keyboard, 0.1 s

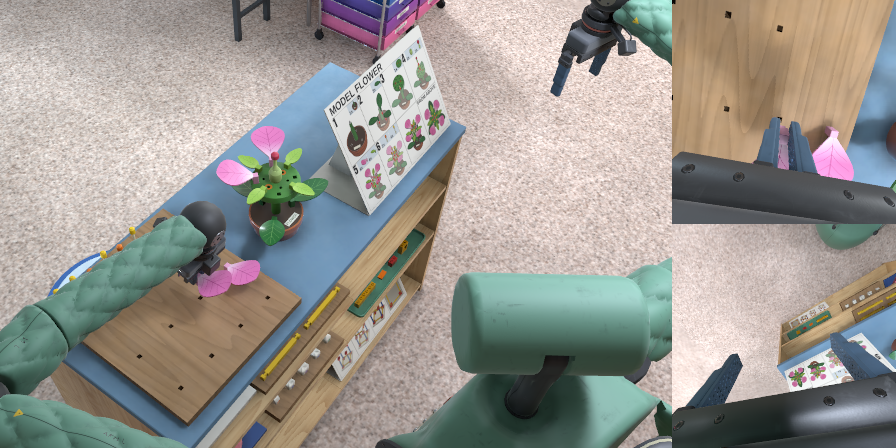R 536 864 1117, 0 100 0, -80 0 -60, 110. L -231 1196 834, -18 98 13, 59 0 81, 12. Camera 1293, 4 77 64, 100 -5 0

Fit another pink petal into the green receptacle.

L> d6 r25 w7 e2 x12
